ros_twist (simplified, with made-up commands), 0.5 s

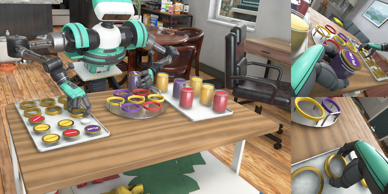R 534 -415 21, 2 0 -100, 87 49 2, 65, tips 15 6 125, 24 87 126, 6 86 125, -10 41 59, -21 40 53. L 410 -17 53, -16 -96 -24, -99 17 -1, 59, tips 15 -11 124, 21 -84 126, 4 -86 125, -12 -85 122, -28 -81 109. Base. Camera 1612 -965 580, -71 60 -37, 63 77 6

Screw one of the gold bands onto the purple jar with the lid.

right_twist: {linear: {x: -0.025, y: 0.084, z: 0.076}, angular: {x: 0.00, y: 0.00, z: 0.72}}
right_gripper: {position: 0.051}
right_thumb: {thumb_x: 0.002, thumb_y: 0.002, thumb_z: -0.002}
right_index: {index_x: 0.000, index_y: 0.000, index_z: 0.000}
right_middle: {middle_x: 0.000, middle_y: 0.000, middle_z: 0.000}
right_ring: {ring_x: -0.002, ring_y: 0.002, ring_z: -0.004}
right_little: {little_x: 0.000, little_y: 0.001, little_z: -0.003}
left_twist: {linear: {x: 0.000, y: 0.000, z: 0.000}, angular: {x: 0.00, y: 0.00, z: 0.00}}
left_gripper: {position: 0.044}
left_thumb: {thumb_x: 0.000, thumb_y: 0.000, thumb_z: 0.000}
left_index: {index_x: 0.000, index_y: 0.000, index_z: 0.000}
left_middle: {middle_x: 0.000, middle_y: 0.000, middle_z: 0.000}
left_ring: {ring_x: 0.000, ring_y: 0.000, ring_z: 0.000}
left_little: {little_x: 0.000, little_y: 0.000, little_z: 0.000}
cmd_vel: {linear: {x: 0.000, y: 0.000}, angular: {z: 0.000}}
